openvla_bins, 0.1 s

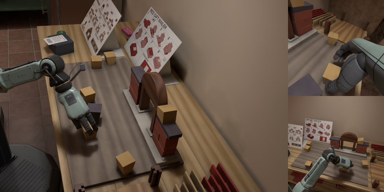R -221 103 1126, 19 64 74, 45 62 -65, 72, tips 20 11 149, 31 102 150, 9 102 150, -13 48 80. Base. Camera 926, 12 -76 -64

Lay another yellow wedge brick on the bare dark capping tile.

127 134 133 128 128 128 148 128 130 128 128 126 128 128 126 128 128 128 128 128 128 128
